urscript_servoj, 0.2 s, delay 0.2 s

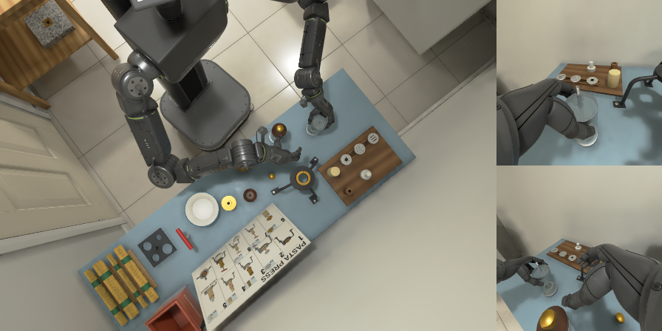R joints 42 32 -43 114 47 -63 68, 526 -10 202, -5 70 -72, 100 6 0, 62, tips 12 2 104, 20 76 105, 5 77 105, -8 34 55, -18 33 50. L joints 52 49 -71 112 24 -61 108, 558 141 99, 23 -48 -85, -89 -45 1, 47, tips 13 -8 105, 20 -67 106, 6 -69 105, -9 -36 47, -18 -35 43. Torso joints 691. Base. Camera 525 -231 1255, -5 7 -100, 75 66 0
servoj([0.7317, 0.5608, -0.7512, 1.9819, 0.8284, -1.0917, 1.1930]) # right
rq_move(57) # right
set_thumb([0.012, 0.002, 0.104]) # right
set_index([0.020, 0.076, 0.105]) # right
set_middle([0.005, 0.077, 0.105]) # right
set_ring([-0.008, 0.034, 0.055]) # right
set_little([-0.018, 0.033, 0.050]) # right
servoj([0.9038, 0.8607, -1.2329, 1.9532, 0.4167, -1.0646, 1.8814]) # left
rq_move(106) # left
set_thumb([0.013, -0.008, 0.105]) # left
set_index([0.020, -0.067, 0.106]) # left
set_middle([0.006, -0.069, 0.105]) # left
set_ring([-0.009, -0.036, 0.047]) # left
set_little([-0.018, -0.035, 0.043]) # left
set_torso([0.691])
set_base([0.000, 0.000, 0.0000])

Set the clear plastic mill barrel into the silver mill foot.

servoj([0.7325, 0.5596, -0.7517, 1.9786, 0.8294, -1.0910, 1.1915]) # right
rq_move(58) # right
set_index([0.020, 0.077, 0.105]) # right
set_ring([-0.008, 0.034, 0.054]) # right
servoj([0.8789, 0.8496, -1.2377, 1.9276, 0.3877, -1.0402, 1.8890]) # left
rq_move(155) # left
set_thumb([0.015, -0.029, 0.102]) # left
set_index([0.019, -0.058, 0.104]) # left
set_middle([0.005, -0.058, 0.103]) # left
set_ring([-0.009, -0.037, 0.047]) # left
set_little([-0.018, -0.034, 0.043]) # left
set_base([0.000, 0.000, -0.0002])
